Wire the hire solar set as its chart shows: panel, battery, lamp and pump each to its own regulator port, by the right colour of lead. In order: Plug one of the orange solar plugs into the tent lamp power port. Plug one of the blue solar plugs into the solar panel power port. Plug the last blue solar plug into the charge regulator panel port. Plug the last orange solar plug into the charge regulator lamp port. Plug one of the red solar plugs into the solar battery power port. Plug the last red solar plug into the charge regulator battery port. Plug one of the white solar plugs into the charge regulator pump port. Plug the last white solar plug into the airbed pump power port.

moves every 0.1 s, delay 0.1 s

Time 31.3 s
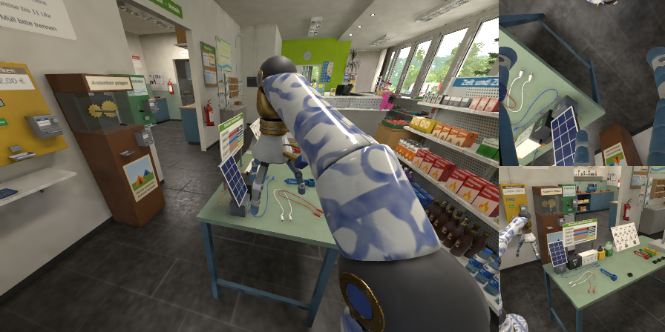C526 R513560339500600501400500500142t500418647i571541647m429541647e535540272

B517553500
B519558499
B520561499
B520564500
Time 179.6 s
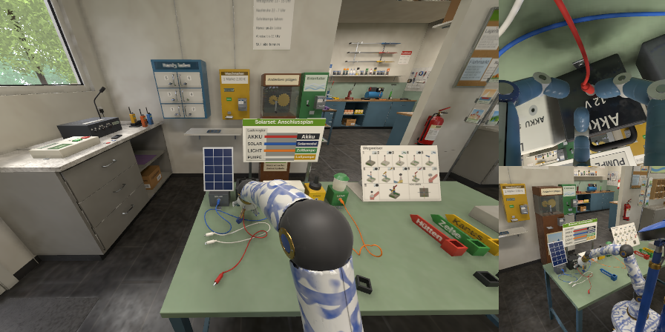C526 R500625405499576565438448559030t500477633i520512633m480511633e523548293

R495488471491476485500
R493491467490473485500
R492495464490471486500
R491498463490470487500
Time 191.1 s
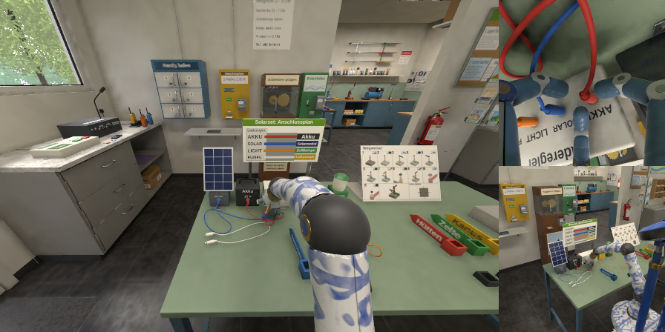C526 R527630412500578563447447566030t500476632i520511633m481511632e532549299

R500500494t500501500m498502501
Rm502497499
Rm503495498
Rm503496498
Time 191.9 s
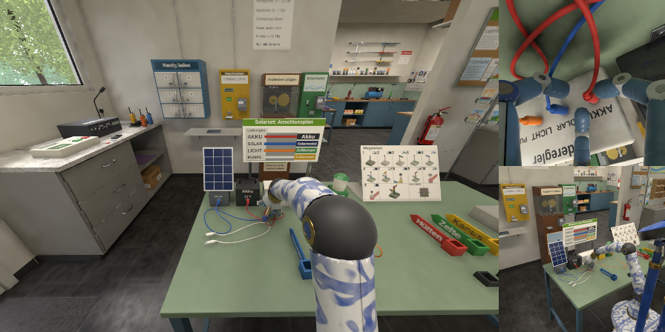C526 R527629409500578562447447566030t500477633i520511633m480512633e532547295

R489482479496488494500
R478484474493480490500
R469488471491473488500
R462494472490470488500
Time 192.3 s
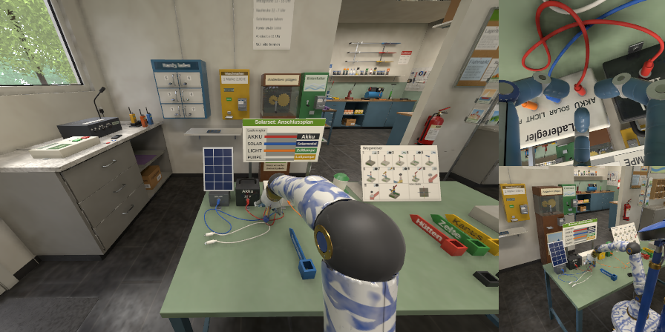C526 R522622400497582558431456558030t500477633i520511633m480512633e534544288

R459499473490469489500
R457500473491468490500
R457500473492468491500
R457501473492467493500
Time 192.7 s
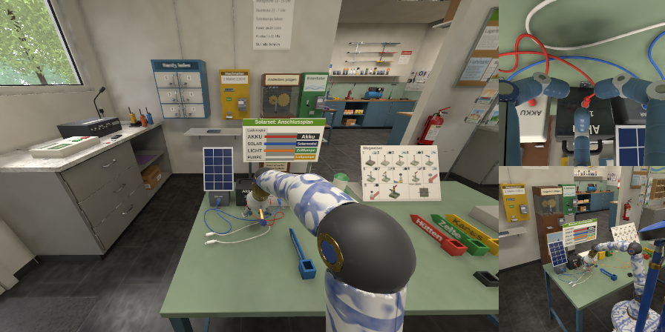C526 R504621387489590543406476525030t500477633i520511633m480512633e533543285

R456502473493467494500
R457504473494466496500
R458507474494466497500
R462513477495466498500
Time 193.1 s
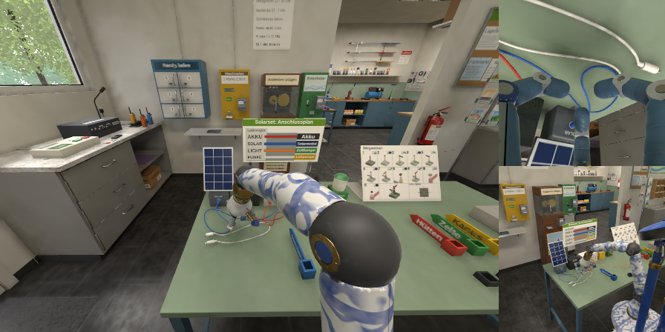C526 R485622375481595526403486478030t500477633i520511633m480512633e531544288

R467518480496467500500
R477521485496474501500
R485521490498481501500
R490517494499490501500
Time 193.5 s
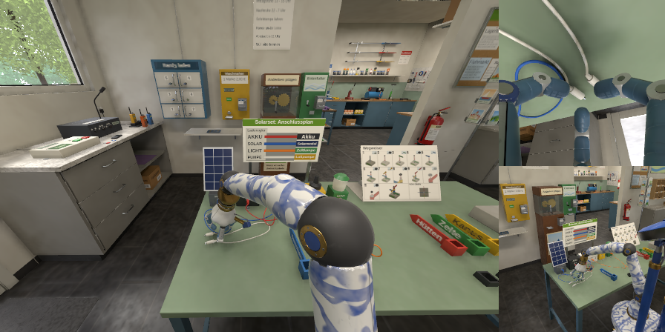C526 R471629366475596509423486438030t500477633i520511633m480512633e529547295

R494512496
R498507498
hold
hold
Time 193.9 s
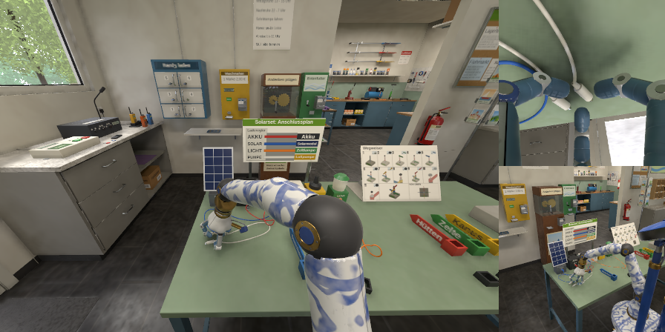C526 R468635364473596506429485431030t500477633i520511633m480512633e529549297

hold
R496501502500499500500
R492504505
R492507505e493505506
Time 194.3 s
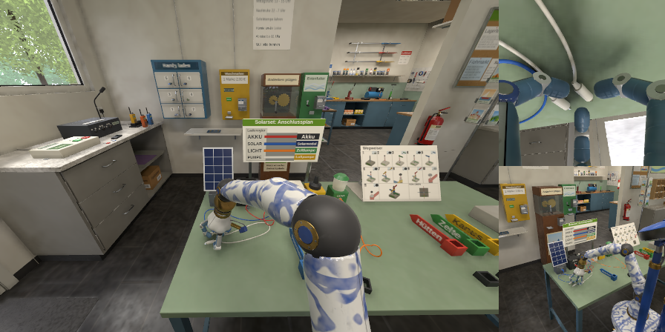C526 R467635365473596506430485431030t500477633i520511633m480512633e529549298

R494508504
R495508502
R498507501t500502500i498499500m502499500
R500504500t500504500i496498500m504497500
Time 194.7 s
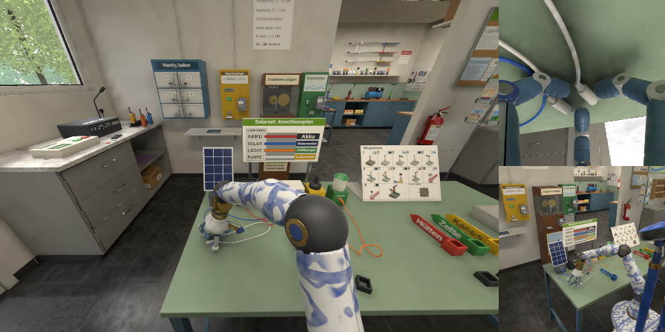C526 R464639366473596506430485431030t500477633i520511633m480512633e526551301

R500502500t500504500
Rt500504500i496497500m504497500
R500501500t500504500i496497500m504498500
R500501500t500504500i496497500m505498500
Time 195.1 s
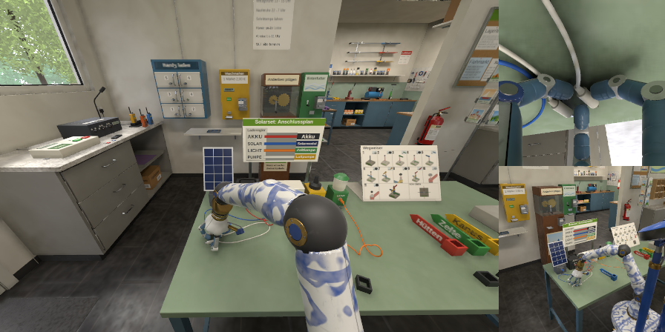C526 R464639367473596506429485431020t500482633i516509633m484509633e526551301

R500502500500499500500t500504500i495498500m505498500
Rt500505500i499500500m501500500
Rt500505499m500501499
Rt500505499i500500499
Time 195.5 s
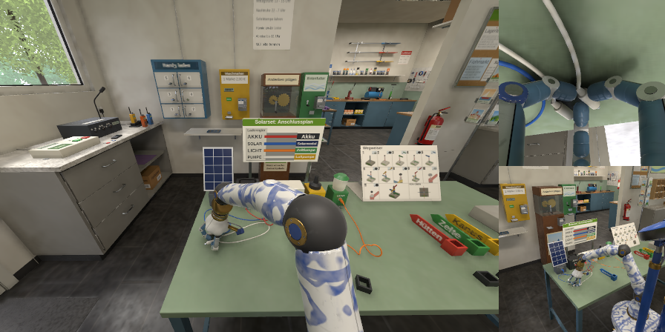C526 R464640367473596506430485430014t500486634i513508633m486507633e526551302

Rt500501498i496497498m505498498
R500501499t500503497i492495495m508496496
Rt500505496i489493493m511494494
R500500500t500506496
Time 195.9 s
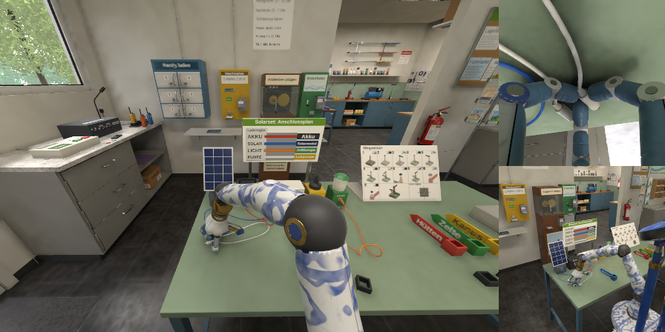C526 R464640366473596506430485430012t500488632i513508633m487505632e526551302

R500495500
R500487500500501500500i489493493
R503476501500506501500m509500495
R509467503500511501500
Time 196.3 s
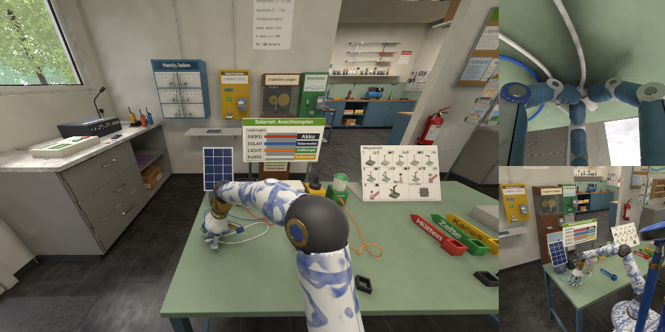C526 R464636366473596506429485431008t500490631i512508633m489500631e526551301

R524467507499518501500
R540474513499524501500
R550485516499526501500
R554495516499527502500
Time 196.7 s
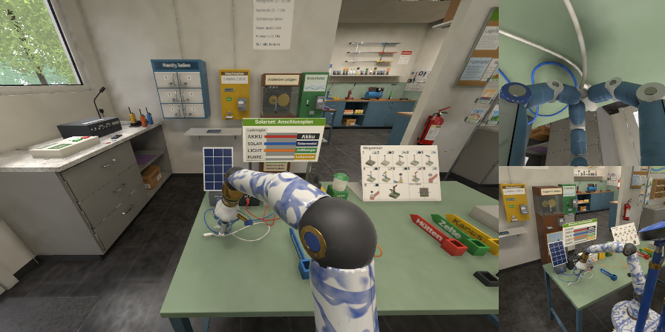C526 R477624371474596514412483455008t500490631i512509633m489500631e530546293

R555500518499527503500
R555501518499527503500
R556501517500527504500
R556501517500527504500
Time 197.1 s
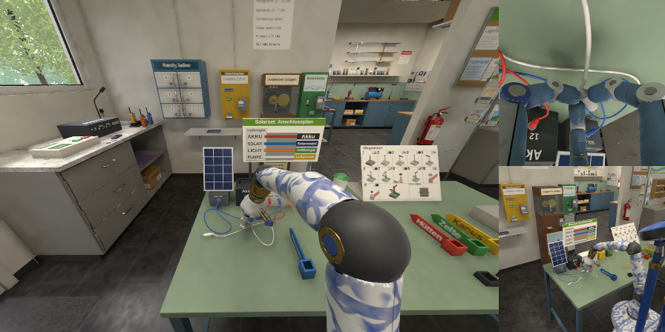C526 R501624378476595522403477494008t500490631i512509633m489500631e535544288

R556501517500526505500
R555501517500526506500
R555501517501526506500
R555501517501526506500
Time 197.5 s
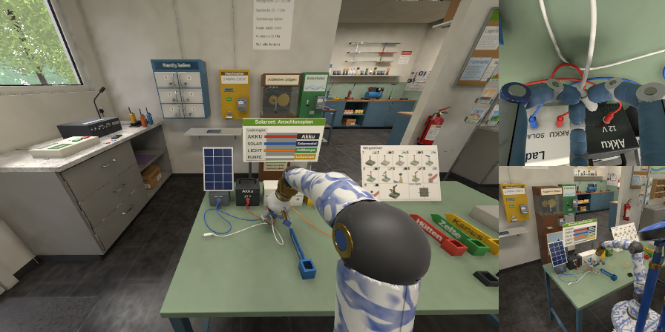C526 R526624385479593531411469532008t500490631i512509633m489500631e540544288

R555501517501526507500
R555503518501526508500
R552506521501526509500
R548510525501525509500
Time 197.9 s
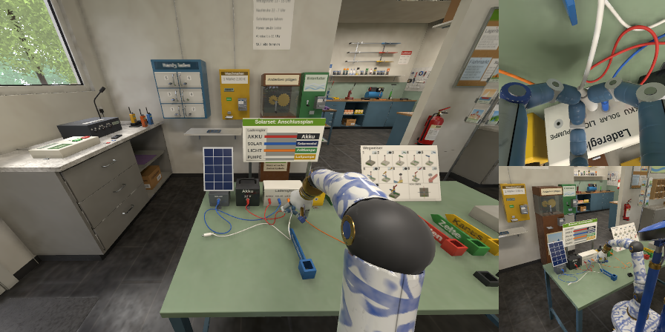C526 R550625393482590540434459563008t500490631i512509633m489500631e545546291

R535516528502520507500
R521520529502515505500
R508517524501508503500
R501513516
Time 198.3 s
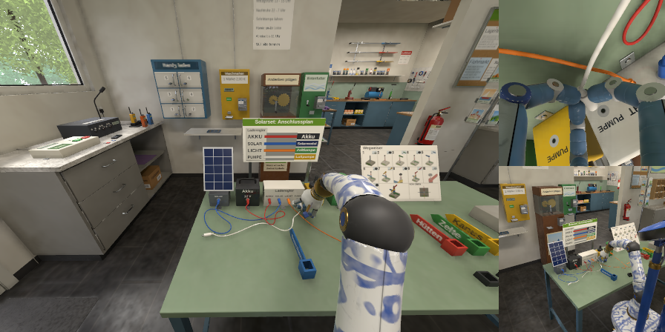C526 R564632405485588546458452577008t500490631i512509633m489500631e551552301

R499507508
R499502503501500500500
hold
hold
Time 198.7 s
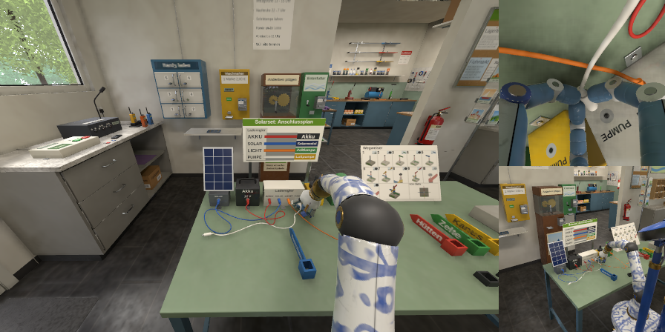C526 R564635408484587546459452577008t500490631i512509633m489500631e552555305

R498496503506494496500
R497493507510488493500
R498494508507491495500
R499498507
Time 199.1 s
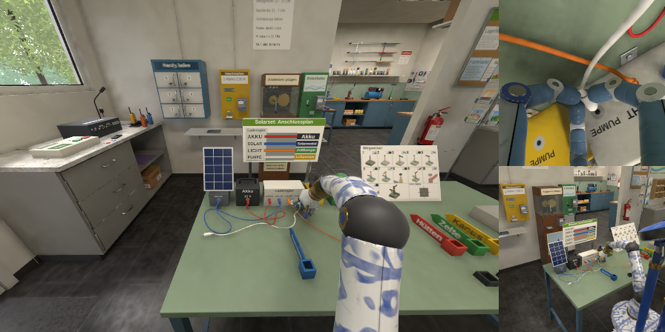C526 R563633410485584552448448568008t500490631i512509633m489500631e552554304

R500499505
hold
hold
hold
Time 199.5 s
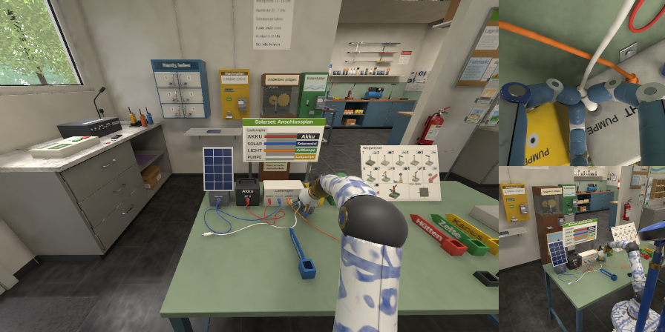C526 R563633412485584553447448567008t500490631i512508633m489500631e553554305

R500498500501500500500t500506497i489491492m510501495
R500497500502500500500t500508495i486490489m513500492
R500496501503500500500
R499495501504500500500t500508494i485489488
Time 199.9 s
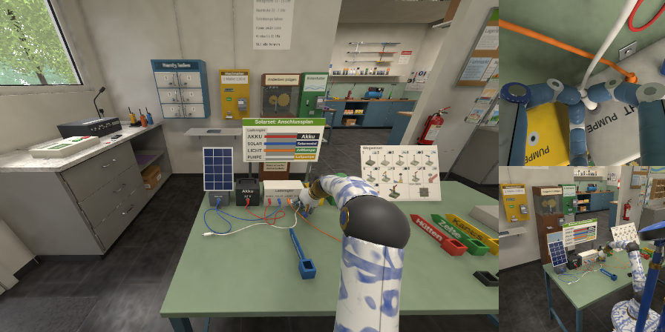C526 R563632412485583554447447566007t500490631i512509633m490499631e553554304

R499494501505500500500
R500494501505500500500
R500497503
R499498505503500500500
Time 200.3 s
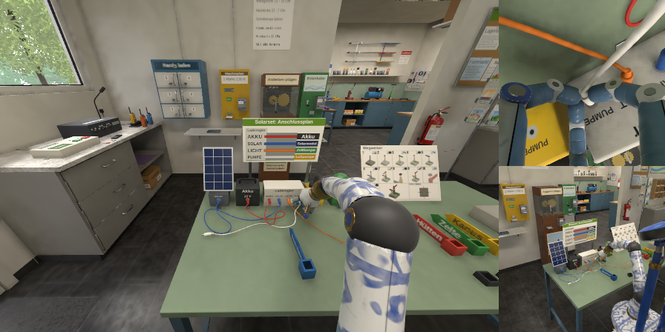C526 R563630412485579559447443563007t500490631i512509633m491498630e553552302

R499499507
R500499507503500500500t500508495i486487487m512502494
R499499508
R499499508502500501500
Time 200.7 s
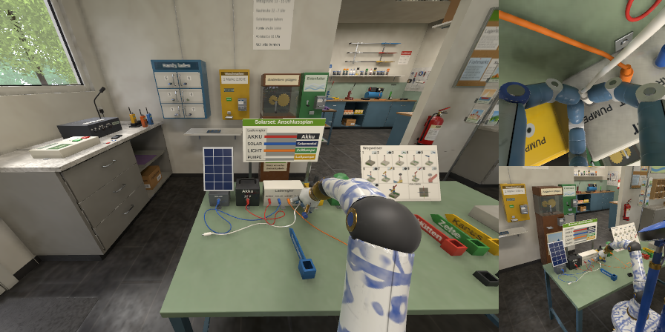C526 R563630414485577561447441561007t500489630i512509633m491498630e554553302

R499499507502500500500
R499499507502500500500m511504494
Ri485490488m511501493
hold
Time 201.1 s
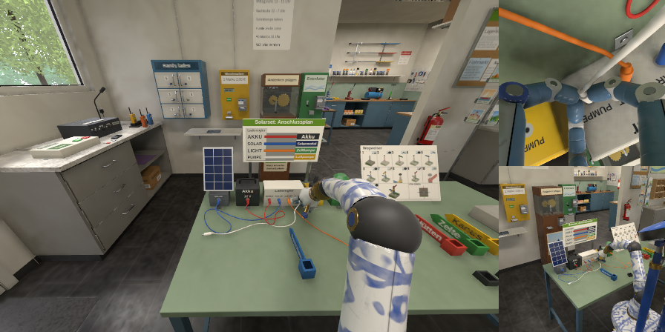C526 R563630414484576563447440560008t500488630i512508633m491497630e555553302

hold
R499500503
R499500500
R499500497
R499499495
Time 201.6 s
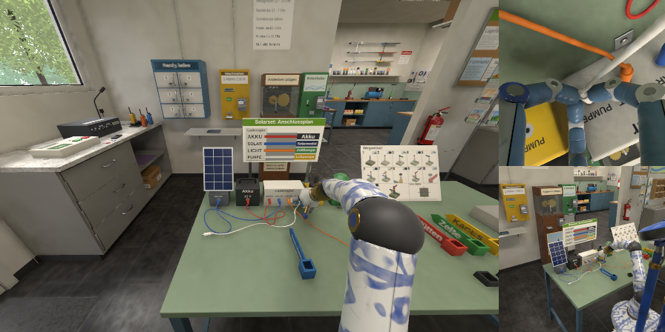C526 R563630414485576563447440560007t500489630i512509633m491497630e555552301

hold
Ri486489488m511499492
Rt500502498i491492491m507502495
Rt500493501i501497497m497507500
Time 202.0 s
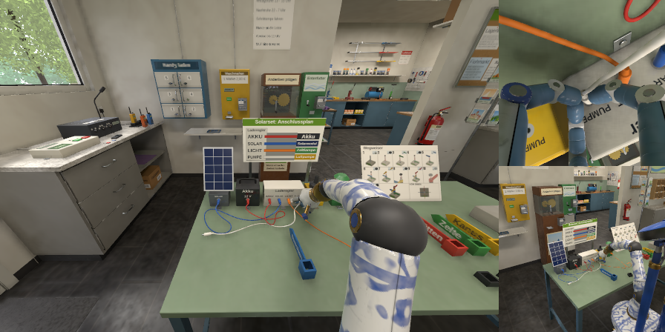C526 R563630413484576563447440560006t500491630i510510633m491497630e555552300

Rt500487503i508501499m490512503
Rt500488503i510502500m489513504
Ri510502501m491511503
R500500500t500497500i505501501
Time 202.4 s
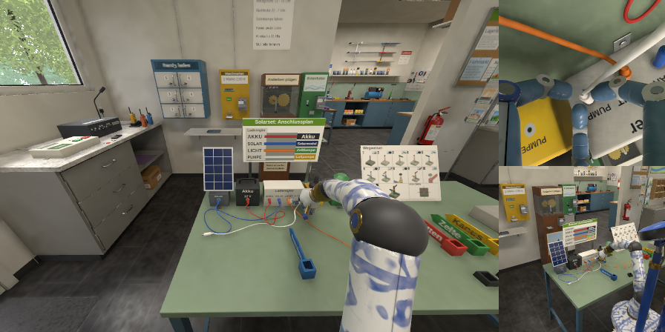C526 R563630412484576563447440560023t500479633i517511632m484507631e555552300

hold
Rm495506502
Ri499500500m495506503
Rm494507503
R499500499m494507503
R499499497
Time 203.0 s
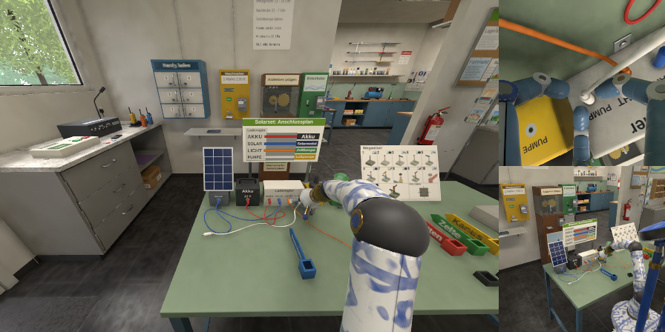C526 R563630412485576563447439560028t500477633i520511633m482509631e555552300

R499499494m494507503
R500500492
Rm500500501
R500500498m503496499
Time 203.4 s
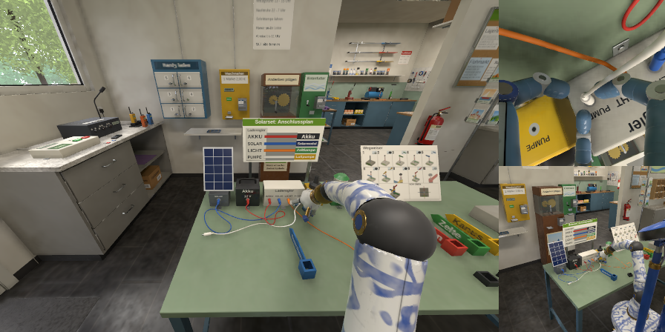C526 R563630409485576563447439559034t500477633i519511633m476516634e554550298

Rm504495498
hold
hold
R501496497
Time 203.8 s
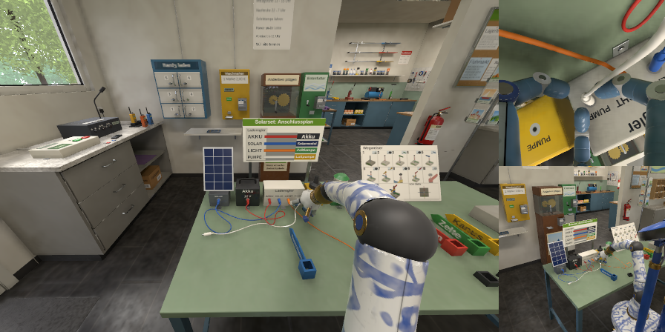C526 R563630409484576563447440560030t500477633i519511633m480512633e554550297

R502490492
R500484486499497497500
R495481483499491493500
R484483481498484489500
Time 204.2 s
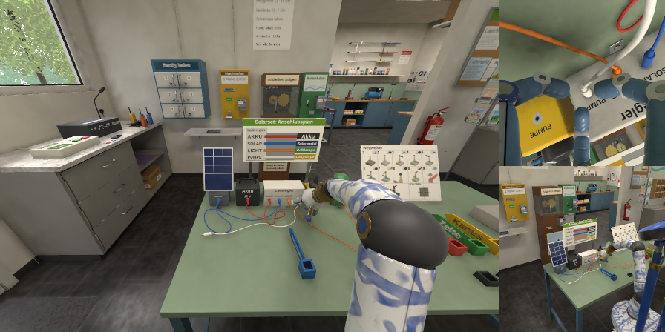C526 R562625405485577562443442558030t500477633i519511633m480512633e553548294

R472487482496477485500
R461491484496472482500
R456496487496471482500
R454498489495471484500
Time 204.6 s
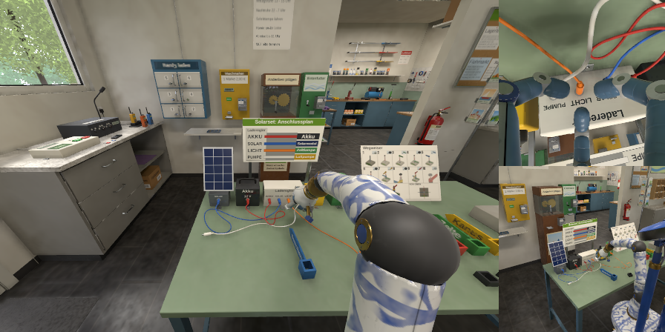C526 R549620397483583553415461535030t500477633i519511633m480511633e548545288

R454500490495470485500
R454501489495469486500
R455500490495469488500
R454500490495468489500
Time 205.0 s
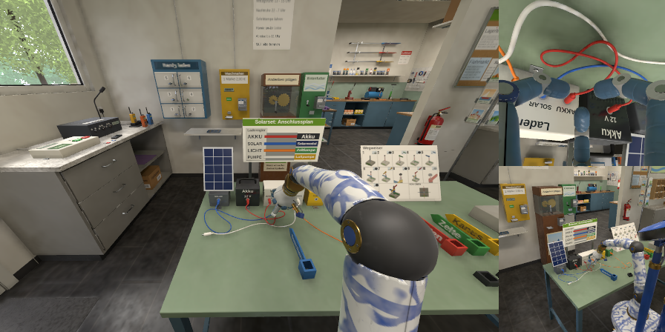C526 R529620392482591538402483494030t500477633i519511633m480511633e543545289

R454500490496468490500
R454501490496468492500
R454501490495467493500
R454501490495467494500
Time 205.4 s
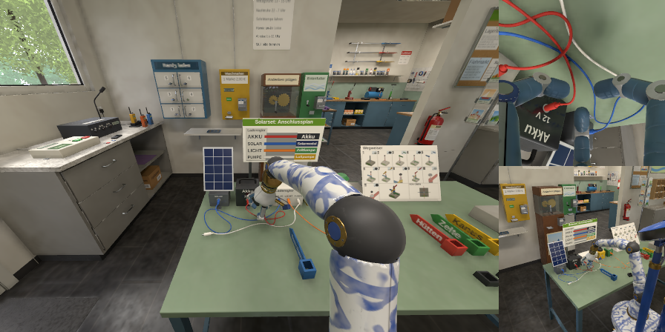C526 R509621388481595523414495448030t500477633i519511633m480511633e540547295

R454500490496467495500
R454500490496467497500e485513521
R454501489496467498500
R454504490496467499500
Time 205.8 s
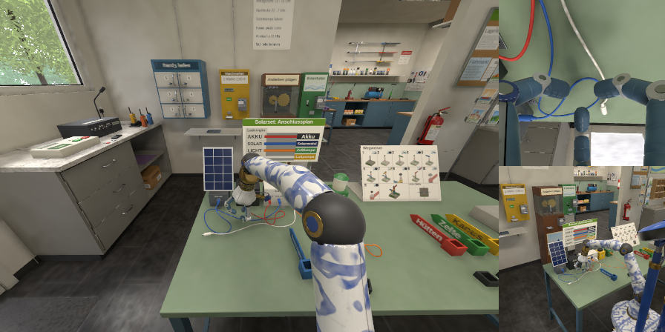C526 R489621383481598506450496414030t500477633i519511633m480511633e535552304

R456507490496467501500
R460513491497467502500
R466517492497467503500
R473520495497471504500
